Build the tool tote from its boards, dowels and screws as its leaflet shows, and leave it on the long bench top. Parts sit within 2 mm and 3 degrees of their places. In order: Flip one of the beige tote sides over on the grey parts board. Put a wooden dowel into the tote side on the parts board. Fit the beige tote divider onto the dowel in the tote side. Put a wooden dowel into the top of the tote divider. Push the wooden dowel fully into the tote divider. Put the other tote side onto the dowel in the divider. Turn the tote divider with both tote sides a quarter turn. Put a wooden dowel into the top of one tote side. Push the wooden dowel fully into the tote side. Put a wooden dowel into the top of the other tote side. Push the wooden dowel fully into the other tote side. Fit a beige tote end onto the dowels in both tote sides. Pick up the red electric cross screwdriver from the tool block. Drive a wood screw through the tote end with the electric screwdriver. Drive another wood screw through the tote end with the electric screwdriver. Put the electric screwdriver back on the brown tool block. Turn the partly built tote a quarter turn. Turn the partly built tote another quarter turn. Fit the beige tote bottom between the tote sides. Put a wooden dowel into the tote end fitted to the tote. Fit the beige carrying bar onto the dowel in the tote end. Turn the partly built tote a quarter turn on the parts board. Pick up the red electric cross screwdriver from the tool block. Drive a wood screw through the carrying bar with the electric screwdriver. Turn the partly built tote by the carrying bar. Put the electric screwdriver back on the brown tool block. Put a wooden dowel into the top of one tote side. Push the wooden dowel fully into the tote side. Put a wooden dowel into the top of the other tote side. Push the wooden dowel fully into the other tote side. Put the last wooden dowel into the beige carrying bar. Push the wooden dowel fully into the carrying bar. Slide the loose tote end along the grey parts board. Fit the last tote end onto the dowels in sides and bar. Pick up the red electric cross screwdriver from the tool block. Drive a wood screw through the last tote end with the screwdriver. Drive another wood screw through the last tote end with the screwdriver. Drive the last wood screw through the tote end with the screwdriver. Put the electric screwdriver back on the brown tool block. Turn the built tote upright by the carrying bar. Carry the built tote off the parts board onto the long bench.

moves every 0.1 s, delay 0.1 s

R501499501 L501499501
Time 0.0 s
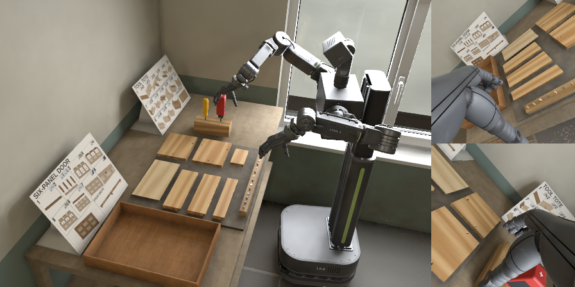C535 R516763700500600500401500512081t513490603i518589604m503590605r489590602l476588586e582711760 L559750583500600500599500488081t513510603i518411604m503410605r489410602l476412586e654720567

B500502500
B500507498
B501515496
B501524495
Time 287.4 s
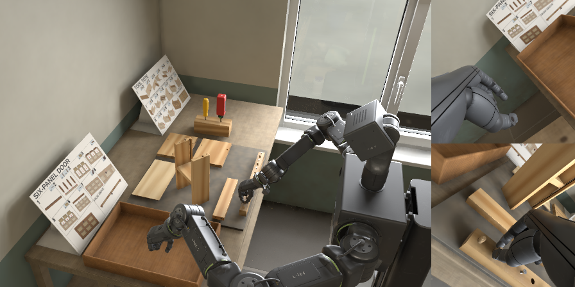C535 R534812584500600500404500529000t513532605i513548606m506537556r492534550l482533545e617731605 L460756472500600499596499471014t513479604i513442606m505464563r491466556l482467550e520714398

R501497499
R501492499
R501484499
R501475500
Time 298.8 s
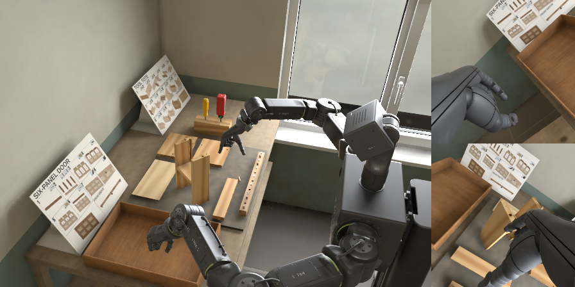C535 R519750585508596474406516530059t513489603i513585605m506536563r492533556l482533550e609717606 L460756472500600499596499471014t513479604i513442606m505464563r491466556l482467550e520714398

R536502484462508491500
R538493484458510491500
R537484486455511490500
R536473489453513491500
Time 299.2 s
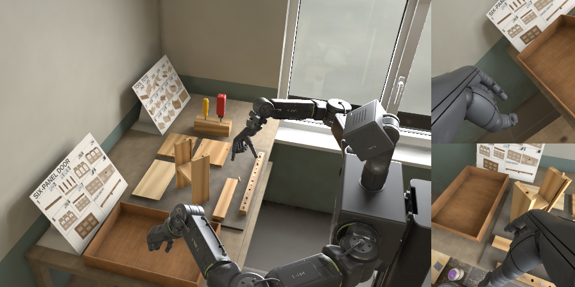C535 R531750578512574434411538527059t513489603i513585605m506536563r492533556l482533550e620718607 L460756472500600499596499471014t513479604i513442606m505464563r491466556l482467550e520714398

R532462494451515492500
R529452500450517493500
R525442508450519494500
R521435516450520495500
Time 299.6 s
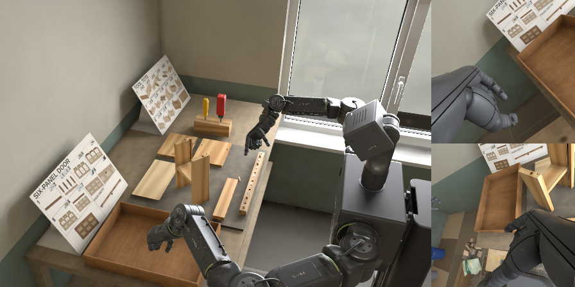C535 R541735575501525403419558514059t513489603i513585605m506536563r492533556l482533550e634716606 L460756472500600499596499471014t513479604i513442606m505464563r491466556l482467550e520714398

R516429524450522496500
R513425532451522497500e529464488 Le498500501
R509424538452523498500e525454486
R506423543454523499500e518448485
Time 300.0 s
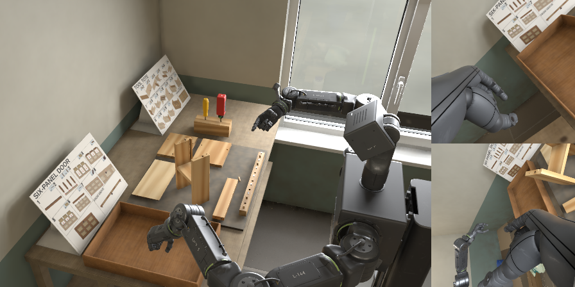C535 R546710584477470407424564499059t513489603i513585605m506536563r492533556l482533550e646710603 L460756472500600499596499471014t513479604i513442606m505464563r491466556l482467550e520714398

R502423546455523500500e512451484
R500429547458521501500e508456484
R499435546460520501500e503457483
R497442544462519501500e498458483
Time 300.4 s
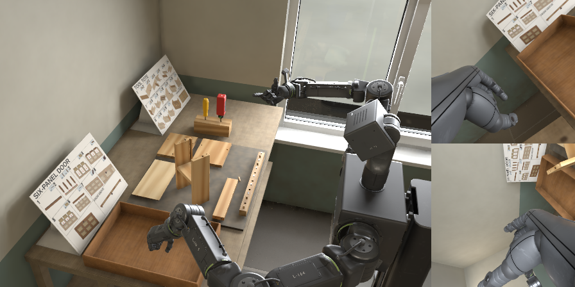C535 R546684601456431443422561486059t513489603i513585605m506536563r492533556l482533550e652693597 L460756472500600499596499471014t513479604i513442606m505464563r491466556l482467550e520714398

R495448540465517501500e494459483
R493455536468516502500e490462484
R491462531470514502500e487465484
R490469526473512502500e485469485
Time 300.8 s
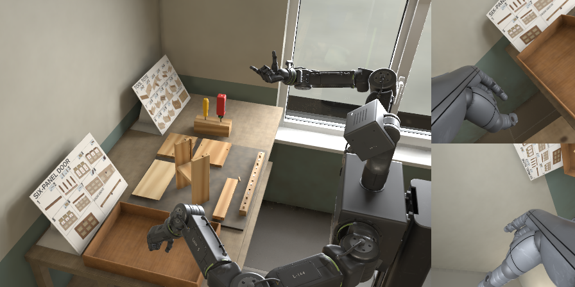C535 R544666616450415484417552479059t513489603i513585605m506536563r492533556l482533550e651678591 L460756472500600499596500471014t513479604i513442606m505464563r491466556l482467550e520714398

R490475522476511501500e484472486
R490480518479509501500e484476488
R491485514482508501500e485479489
R492489510485506501500e486484491
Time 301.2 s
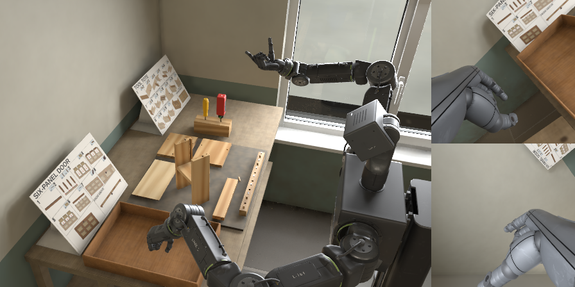C535 R540657625451414514414545476059t513489603i513585605m506536563r492533556l482533550e646668586 L460756472500600499596499471014t513479604i513442606m505464563r491466556l482467550e520714398

R493493506488505501500e489488493
R495495504491503500500e491492495
R498497501495502500500e494495498
hold
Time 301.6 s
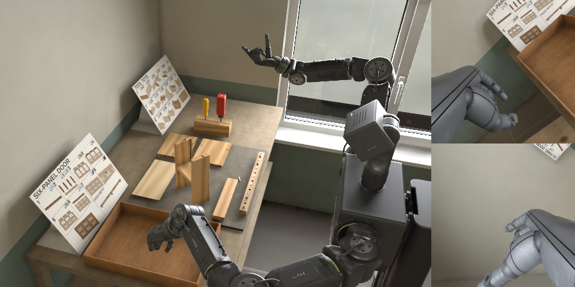C535 R537655628453416528412540474059t513489603i513585605m506536563r492533556l482533550e642664583 L460756472500600499596499471014t513479604i513442606m505464563r491466556l482467550e520714398

hold
hold
hold
R501499499
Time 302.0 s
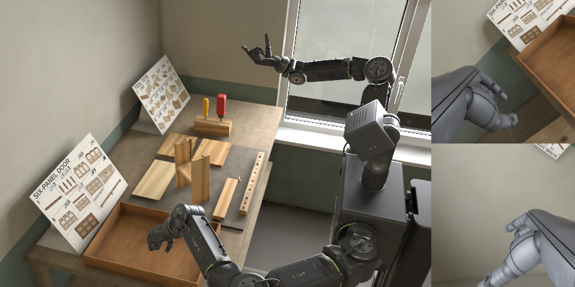C535 R537655629453417529412540474059t513489603i513585605m506536563r492533556l482533550e641663583 L460756472500600499596499471014t513479604i513442606m505464563r491466556l482467550e520714398

hold
R501499499
hold
hold
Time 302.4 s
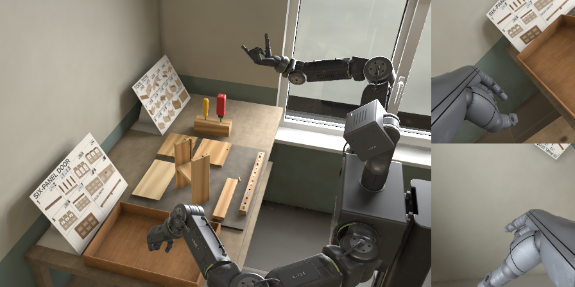C535 R537655629453417529412540474059t513489603i513585605m506536563r492533556l482533550e641663583 L460756472500600499596499471014t513479604i513442606m505464563r491466556l482467550e520714398

hold
R501500500499500500500
R501506503495499499500
R502519511486498496500e504510508
R502537519475496493500e508519514
R501556526463495491500e512530520
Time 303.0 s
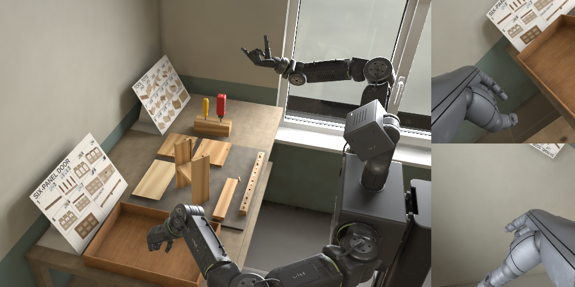C535 R537659631451421536413540470059t513489603i513585605m506536563r492533556l482533550e642664584 L460756471500600499596499471014t513479604i513442606m505464563r491466556l482467550e520714398

R499577528451494488500e512540525
R496596524440494486500e513549528
R493612519430496485500e508559531
R493621522425503484500e500569532
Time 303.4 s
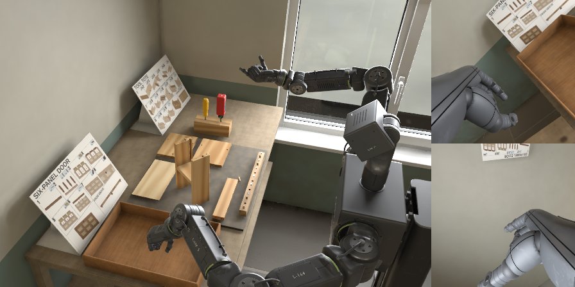C535 R536688642439461569421525444059t513489603i513585605m506536563r492533556l482533550e646676591 L460756472500600499596499471014t513479604i513442606m505464563r491466556l482467550e520714398

R495626526423511482500e490575530
R497626525425518480500e481577526
R497623516428520478500e470573521
R496614501433520476500e462568515
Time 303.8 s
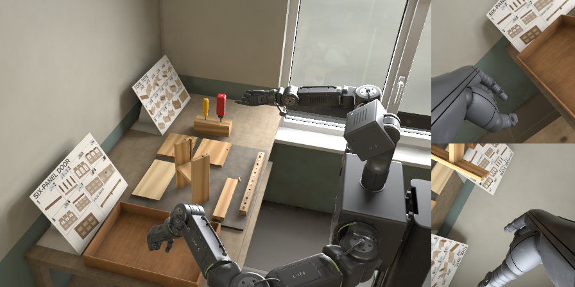C535 R534728650446532578417492445059t513489603i513585605m506536563r492533556l482533550e645701602 L460756472500600499596499471014t513479604i513442606m505464563r491466556l482467550e520714398

R495600484439518475500e457559510
R493583469446514475500e456550504
R492564461454511477500e456540501
R493546460463507479500e461531498
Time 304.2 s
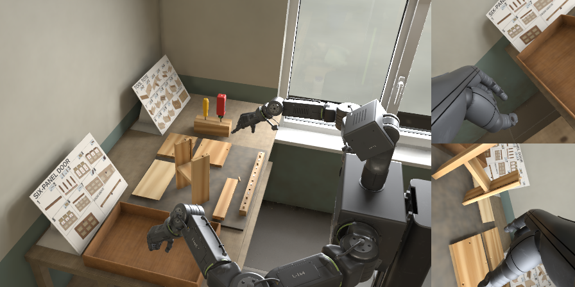C535 R533770644480593532404487477059t513489603i513585605m506536563r492533556l482533550e632722606 L460756472500600499596499471014t513479604i513442606m505464563r491466556l482467550e520714398

R495531466473505484500e468522498
R497517477483502489500e477513498
R499508487
hold
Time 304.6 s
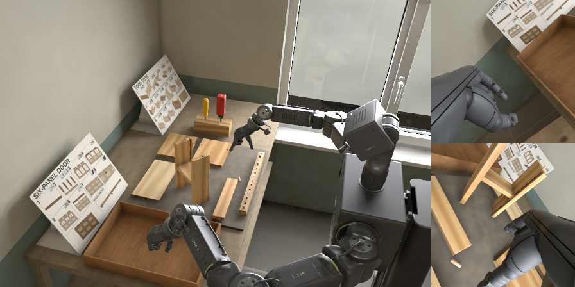C535 R531780634498600503401498484059t513489603i513585605m506536563r492533556l482533550e621730605 L460756472500600499596499471014t513479604i513442606m505464563r491466556l482467550e520714398

R501499498
hold
hold
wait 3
R501492499t500508501i500497500
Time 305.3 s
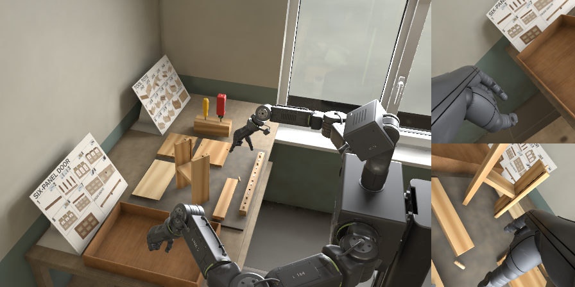C535 R531781632500600500401500484059t513489603i513585605m506536563r492533556l482533550e620730605 L460756472500600499596499471014t513479604i513442606m505464563r491466556l482467550e520714398

R501485499t500511499i499492495
R501474499t500514493i500490490
R501469499t500513487i500492488
R500476499t500510488i500492489
